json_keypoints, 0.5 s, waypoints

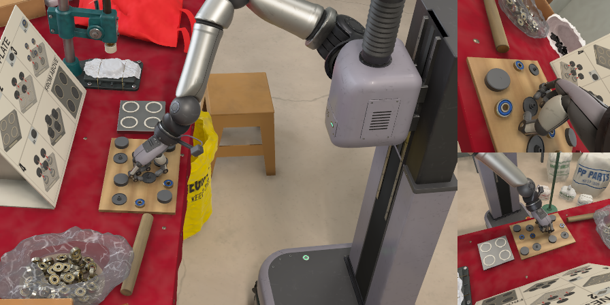R 536 -35 10, 0 0 -100, 97 26 0, 18, tips 14 17 91, 14 60 92, 5 37 56, -8 34 51. Base. Camera 586 1229 1322, -13 -71 -70, -99 14 4
{"arm": {"points": [535.7, -34.8, 129.5, 517.2, -39.6, 9.5, 554.2, -29.7, 9.5], "thumb": [13.6, 17.3, 90.8], "index": [14.0, 59.7, 91.6], "middle": [5.0, 36.8, 56.4], "ring": [-8.4, 34.1, 50.8]}, "base": [0.0, 0.0, 0.000]}

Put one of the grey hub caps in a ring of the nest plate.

{"arm": {"points": [536.8, -42.6, 159.9, 525.3, -45.4, 39.9, 548.2, -39.6, 39.9], "thumb": [13.7, 21.9, 89.4], "index": [14.3, 53.6, 90.2], "middle": [5.0, 37.3, 53.5], "ring": [-8.4, 34.6, 48.2]}, "base": [-0.1, -0.3, 0.000]}
